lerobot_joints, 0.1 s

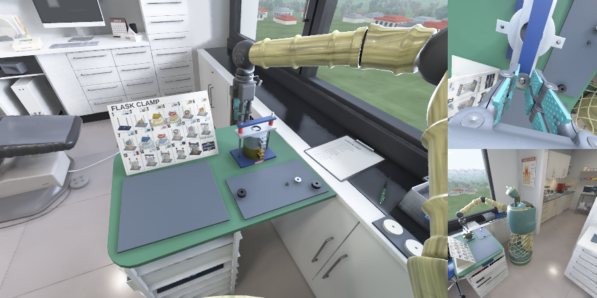R joints 119 32 60 88 -65 -78 -58, 826 -142 235, 0 0 -100, -96 -27 0, 21. Torso joints 543. Base. Head -5 40. Camera 135 -8 657, 76 -7 -64, -9 -100 0
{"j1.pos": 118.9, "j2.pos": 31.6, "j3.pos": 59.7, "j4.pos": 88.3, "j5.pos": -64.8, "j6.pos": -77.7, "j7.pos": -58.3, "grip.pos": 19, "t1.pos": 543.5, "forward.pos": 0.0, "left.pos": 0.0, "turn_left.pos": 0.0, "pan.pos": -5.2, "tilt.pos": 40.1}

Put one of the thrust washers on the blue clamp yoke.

{"j1.pos": 118.6, "j2.pos": 31.6, "j3.pos": 59.4, "j4.pos": 88.5, "j5.pos": -65.0, "j6.pos": -77.2, "j7.pos": -58.2, "grip.pos": 15, "t1.pos": 543.4, "forward.pos": 0.1, "left.pos": 0.0, "turn_left.pos": 0.0, "pan.pos": -5.3, "tilt.pos": 40.1}
